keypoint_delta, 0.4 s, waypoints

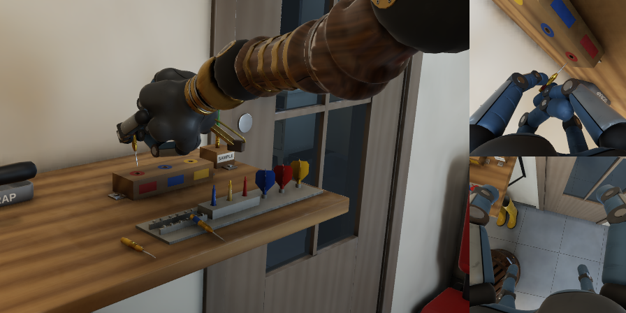R 445 114 1139, -51 77 38, 85 40 33, 195, tips 0 -110 179, 109 0 179, 0 109 179, -109 0 179. L -155 262 1010, -61 50 61, 35 87 -36, 0, tips 0 -19 148, 12 0 180, 0 24 107, -13 0 180. Base. Camera 363, 1 28 96, 100 -4 0

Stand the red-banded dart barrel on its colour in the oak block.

R500500500500500499501499500t500500500m500500500 L500503500497495503498495502t500499498i497500498m500500501r501500500 B500500500
